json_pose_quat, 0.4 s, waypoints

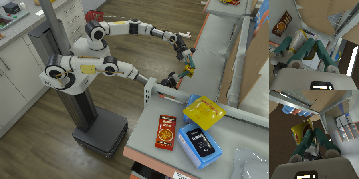R 670 189 172, 61 76 23, -16 41 -90, 1. L 688 198 226, 73 -57 -37, 30 -23 93, 1. Camera 743 -625 961, -30 56 -77, 90 43 -4
{"right": {"position": [0.670, 0.189, 0.172], "rotation": [0.777, -0.533, 0.317, -0.113], "gripper": 0.001}, "left": {"position": [0.688, 0.198, 0.226], "rotation": [0.503, 0.744, 0.365, 0.245], "gripper": 0.001}}

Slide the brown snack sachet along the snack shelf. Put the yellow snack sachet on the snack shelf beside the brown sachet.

{"right": {"position": [0.670, 0.188, 0.172], "rotation": [0.777, -0.532, 0.317, -0.113], "gripper": 0.000}, "left": {"gripper": 0.000}}
